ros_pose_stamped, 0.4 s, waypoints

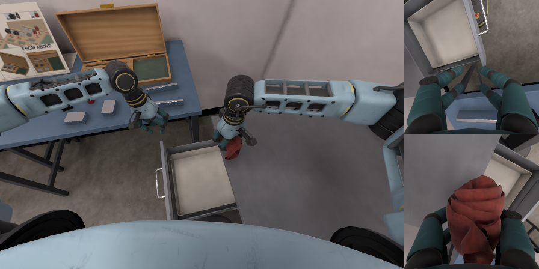R 395 -70 304, 0 0 -100, -62 78 0, 23, tips 19 -19 131, 19 20 131, -19 19 131, -19 -19 131. L 444 187 300, -5 -20 -98, 7 98 -20, 28, tips 19 21 131, 19 -22 131, -19 -23 131, -19 23 131. Base. Head 3 58. Camera 122 4 788, 52 3 -85, 5 -100 0
right_pose: {position: {x: 0.3950, y: -0.0702, z: 0.3042}, orientation: {x: 0.331, y: -0.944, z: 0.001, w: 0.001}}
right_gripper: {position: 0.0226}
right_thumb: {thumb_x: 0.0186, thumb_y: -0.0190, thumb_z: 0.1315}
right_index: {index_x: 0.0186, index_y: 0.0198, index_z: 0.1311}
right_middle: {middle_x: -0.0186, middle_y: 0.0185, middle_z: 0.1310}
right_ring: {ring_x: -0.0186, ring_y: -0.0192, ring_z: 0.1306}
left_pose: {position: {x: 0.4435, y: 0.1874, z: 0.3002}, orientation: {x: -0.038, y: -0.994, z: 0.101, w: 0.019}}
left_gripper: {position: 0.0276}
left_thumb: {thumb_x: 0.0186, thumb_y: 0.0215, thumb_z: 0.1309}
left_index: {index_x: 0.0186, index_y: -0.0224, index_z: 0.1310}
left_middle: {middle_x: -0.0186, middle_y: -0.0226, middle_z: 0.1309}
left_ring: {ring_x: -0.0186, ring_y: 0.0229, ring_z: 0.1309}
base: {forward: 0.0000, left: 0.0000, turn_left: 0.000}
head: {pan: 0.050, tilt: 1.019}

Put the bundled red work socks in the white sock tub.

right_pose: {position: {x: 0.3674, y: -0.0238, z: 0.2982}, orientation: {x: 0.325, y: -0.946, z: 0.000, w: 0.001}}
right_gripper: {position: 0.0202}
right_thumb: {thumb_x: 0.0186, thumb_y: -0.0176, thumb_z: 0.1308}
right_index: {index_x: 0.0186, index_y: 0.0183, index_z: 0.1308}
right_middle: {middle_x: -0.0186, middle_y: 0.0183, middle_z: 0.1304}
right_ring: {ring_x: -0.0186, ring_y: -0.0184, ring_z: 0.1301}
left_pose: {position: {x: 0.4258, y: 0.2198, z: 0.2817}, orientation: {x: 0.011, y: -0.981, z: 0.191, w: 0.036}}
left_gripper: {position: 0.0127}
left_thumb: {thumb_x: 0.0186, thumb_y: 0.0134, thumb_z: 0.1309}
left_index: {index_x: 0.0186, index_y: -0.0145, index_z: 0.1310}
left_middle: {middle_x: -0.0186, middle_y: -0.0147, middle_z: 0.1309}
left_ring: {ring_x: -0.0186, ring_y: 0.0151, ring_z: 0.1309}
base: {forward: -0.0001, left: 0.0000, turn_left: 0.001}
head: {pan: 0.050, tilt: 1.017}
